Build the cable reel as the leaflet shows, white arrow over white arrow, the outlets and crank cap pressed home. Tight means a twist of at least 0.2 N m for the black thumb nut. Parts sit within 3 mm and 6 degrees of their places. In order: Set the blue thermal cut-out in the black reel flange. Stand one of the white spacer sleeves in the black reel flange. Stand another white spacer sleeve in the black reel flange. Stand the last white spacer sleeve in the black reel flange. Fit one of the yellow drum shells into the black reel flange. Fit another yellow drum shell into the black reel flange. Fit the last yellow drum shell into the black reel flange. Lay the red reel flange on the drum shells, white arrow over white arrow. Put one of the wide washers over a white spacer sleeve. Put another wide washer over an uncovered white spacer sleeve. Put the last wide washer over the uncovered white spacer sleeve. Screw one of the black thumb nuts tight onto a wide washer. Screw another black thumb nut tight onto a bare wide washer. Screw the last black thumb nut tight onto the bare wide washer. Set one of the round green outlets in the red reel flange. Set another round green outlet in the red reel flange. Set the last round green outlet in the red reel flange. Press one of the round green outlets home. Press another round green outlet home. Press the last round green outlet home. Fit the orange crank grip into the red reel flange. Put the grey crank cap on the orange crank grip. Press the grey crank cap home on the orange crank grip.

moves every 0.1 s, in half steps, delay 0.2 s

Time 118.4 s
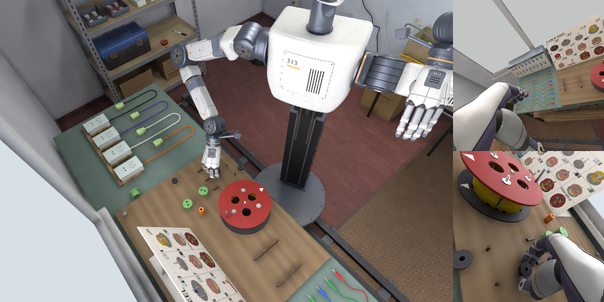C554 R472787428500600500481500402025t515526624i523566625m506565625r490540566l479539560e445696517 L608652380500600500545500589096t515512623i521394624m504394625r487393622l472396602e686651386

Rt499499500i500496500m500501500
Rt500501500i501500500m500499500
Rt500508498i500498499m500496498r500500499l500500499
Rt501515496i499495498m500493497r500500497l501500497
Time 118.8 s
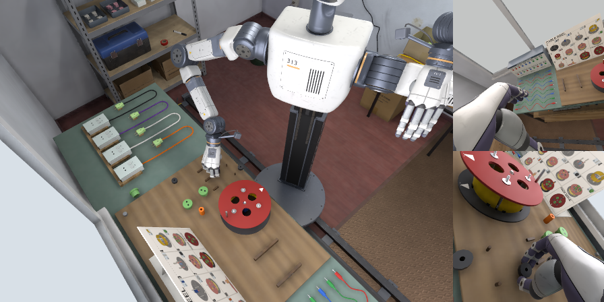C554 R472787428500600500481500402022t515526624i524563625m506563626r490540566l479539560e445696517 L608652380500600500545500589096t515512623i521394624m504394625r487393622l472396602e686651386

R500496500t501513497
R501472498r500500497l501501497
R502444494r500500497
R508426477500494500500t501512497m500493498l500500498
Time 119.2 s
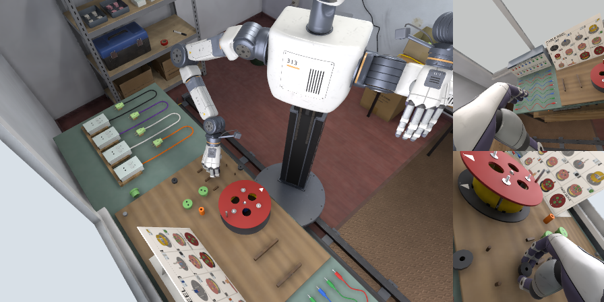C554 R472786428500600500481500402019t515528624i524563625m506562625r490540563l479539557e445696517 L608652380500600500545500589096t515512623i521394624m504394625r487393622l472396602e686651386

R514422456500488500500t501513497i499494499r500500497l500500498
R521434433500482500500l500500498
R528454418500478500500i499494498m499493497r500501497l500501498
R533468407501474498500l500501498
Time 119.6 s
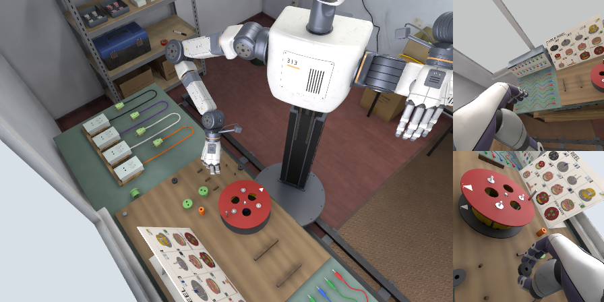C554 R474771422499600500486500401019t516528624i524563625m507562626r490540560l479540554e441690514 L608652380500600500545500589096t515512623i521394624m504394625r487393622l472396602e686651386

R533474405501474498500t501514496r500501498l500501498
R533476405498474499500i499494498m500493497r500501499
R533478405498474499500t501515496l500501499
R533478405500474500500i499493498m500492497r499501499
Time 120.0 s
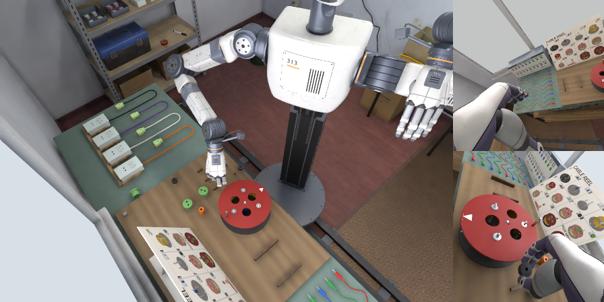C554 R481764403500600501505501400019t516528624i524563625m506562625r490541557l478541552e441699501 L608652380500600500545500589096t515512623i521394624m504394625r487393622l472396602e686651386

R533478405500474500500r499501499e507520400
R532482406500476500500t501516496r500501499
R528492416498478499500t502516495
R518516445498486499500r500501500
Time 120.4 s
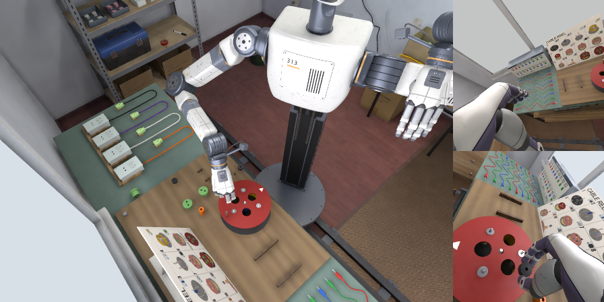C554 R488759382500600501524501403019t516528624i524563625m506562625r490542556l478542551e442706481 L608652380500600500545500589096t515512623i521394624m504394625r487393622l472396602e686651386

R508534477499494502500
R502528497
hold
R499500502498500499500
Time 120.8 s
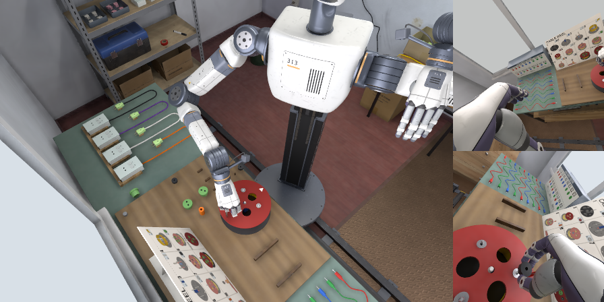C554 R491763372499600501532501405019t516529624i524563625m506562625r490543556l478542551e445709468 L608652380500600500545500589096t515512623i521394624m504394625r487393622l472396602e686651386

R500500500
hold
hold
R500500500501500498500
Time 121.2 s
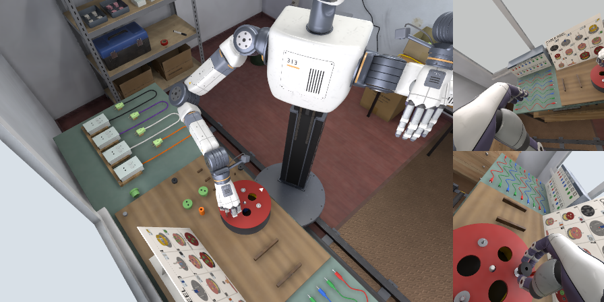C554 R491764372500600500532500405019t516529624i524563625m506562625r490543556l478542551e446710469 L608652380500600500545500589096t515512623i521394624m504394625r487393622l472396602e686651386

hold
R498504499503500499500
R498508499
R500508500t500516495
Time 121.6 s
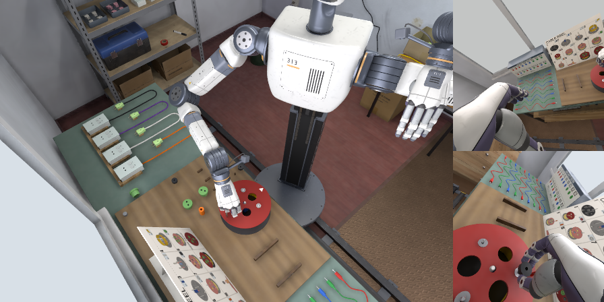C554 R491764373501600500532500405019t516529624i524563625m506562625r490543556l478542551e446710469 L608652380500600500545500589096t515512623i521394624m504394625r487393622l472396602e686651386

R500508500
R500508500
R500510500
R502510501
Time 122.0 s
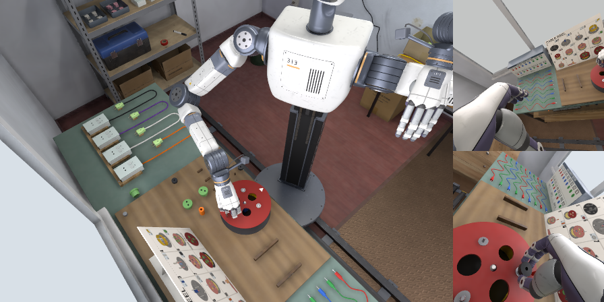C554 R491766372501600501532501405019t516529624i524563625m506562625r490543556l478542551e446710468 L608652380500600500545500589096t515512623i521394624m504394625r487393622l472396602e686651386

R500508500
hold
hold
R499500502499502502500t500512497i499494498m500493497
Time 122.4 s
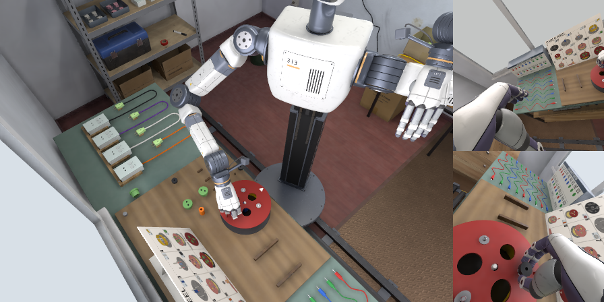C554 R491767372501600501532501405019t516529624i524563625m506562625r490543556l478542551e447711468 L608652380500600500545500589096t515512623i521394624m504394625r487393622l472396602e686651386

R500500500497504501500t500504499i500498499m500498499
R500500500499506502500t500499500i500501500m500501500
R499498502499498502500t500497500i500503500m500503500
R502500501500466500500t500495500i500505500m500505500
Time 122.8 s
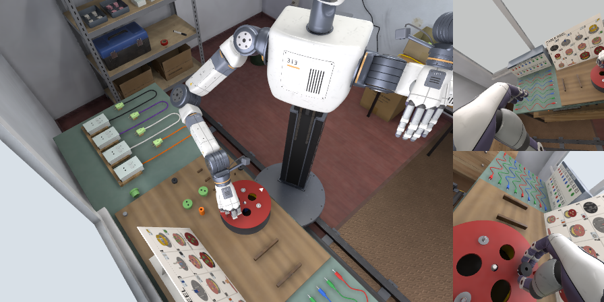C554 R491767372500600500531500405020t516528624i524563625m506563625r490543556l478542551e447711469 L608652380500600500545500589096t515512623i521394624m504394625r487393622l472396602e686651386

R500500500501434498500t500496500
R497500498500418500500t500499500m500503500
R497500498500414500500m500503500r500500503l500500503
R501498498500412500500i499501500r500499504l501498505
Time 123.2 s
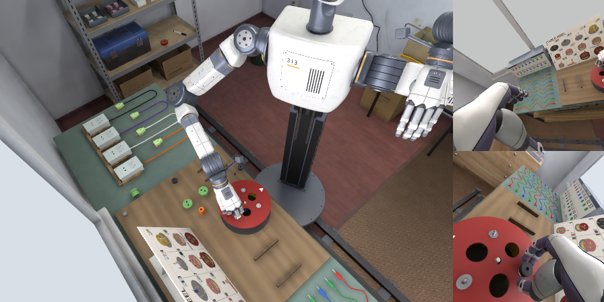C554 R491767373500600500558501418030t516523624i524568625m506568626r490543556l478542551e444707466 L608652380500600500545500589096t515512623i521394624m504394625r487393622l472396602e686651386

R503498499501410498500t499503500i499497500m500496499r500497509l501497508
R500498500501408498500t499504500i500496500m500494499
R500500500500410500500t500504500m500495500
R500500500500436500500t500504500m500499500
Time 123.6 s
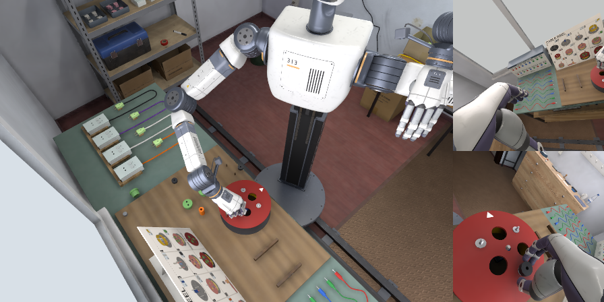C554 R491767373500600500595501469027t515525624i523567625m506567625r490541563l479539558e444703455 L608652380500600500545500589096t515512623i521394624m504394625r487393622l472396602e686651386

Rt500504500i500501500m500501500
R499500502500528500500t500501500i499499500m500499500
R499500502500578500500t501510497i499493499m500493498r500500499l500500498
R498500503500602500500t502520493i498489497m499489496r500500497l501500497
